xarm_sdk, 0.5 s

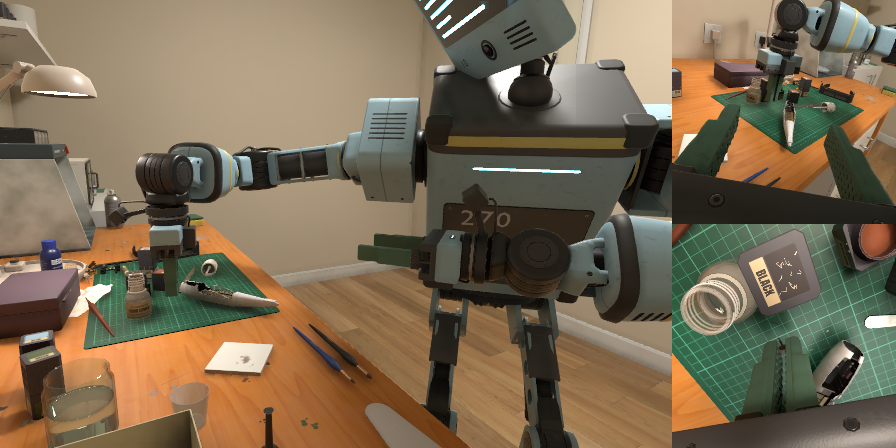R 362 -597 39, 1 0 -100, -85 -53 0, 5. L 389 -221 157, -9 -100 0, -100 9 -1, 70. Camera 939 -123 298, -94 -27 -19, -28 96 2
right.set_servo_cartesian([362.1, -597.0, 38.8, -179.7, -0.3, -57.7])
right.set_gripper_position(41)
left.set_servo_cartesian([388.8, -221.3, 156.9, -104.6, -89.4, -170.6])
left.set_gripper_position(541)

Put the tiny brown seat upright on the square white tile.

right.set_servo_cartesian([423.2, -486.8, 46.9, -179.9, 0.1, -67.8])
right.set_gripper_position(51)
left.set_servo_cartesian([389.0, -221.0, 157.0, -104.4, -89.4, -170.8])
